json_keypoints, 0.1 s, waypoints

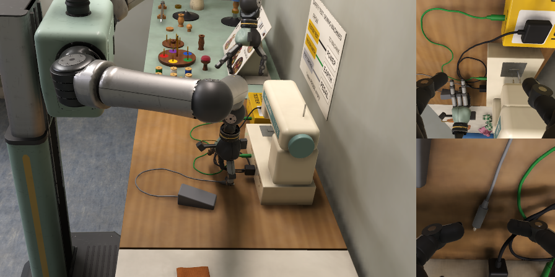R 479 -129 36, -1 5 -100, -15 99 5, 46, tips 0 -32 129, 23 103 129, 0 31 131, -23 102 130. L 585 228 228, -3 -39 -92, 100 -9 0, 89, tips 0 54 145, 23 -103 129, 0 -53 147, -23 -103 129. Base. Camera 259 -1330 953, 11 83 -54, 99 -9 6
{"right": {"points": [480.2, -135.3, 155.7, 484.3, -161.7, 34.2, 474.4, -97.0, 37.5], "thumb": [0.0, -32.5, 128.6], "index": [23.0, 102.8, 128.7], "middle": [0.0, 30.8, 130.7], "ring": [-23.0, 101.9, 129.9]}, "left": {"points": [589.1, 275.7, 337.8, 639.2, 223.6, 227.6, 530.6, 233.1, 227.6], "thumb": [0.0, 54.1, 144.8], "index": [23.0, -102.8, 129.0], "middle": [0.0, -52.6, 146.6], "ring": [-23.0, -102.7, 129.0]}, "base": [0.0, 0.0, 0.000]}

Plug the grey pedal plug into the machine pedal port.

{"right": {"points": [479.9, -136.3, 155.0, 484.5, -163.1, 33.6, 474.2, -98.0, 36.7], "thumb": [0.0, -33.0, 129.6], "index": [23.0, 102.5, 128.1], "middle": [0.0, 31.7, 130.9], "ring": [-23.0, 104.1, 128.5]}, "left": {"points": [589.1, 273.8, 337.8, 639.2, 221.6, 227.6, 530.3, 231.2, 227.7], "thumb": [0.0, 54.1, 145.0], "index": [23.0, -102.5, 129.4], "middle": [0.0, -52.0, 146.7], "ring": [-23.0, -102.5, 129.2]}, "base": [-0.3, 0.0, 0.000]}
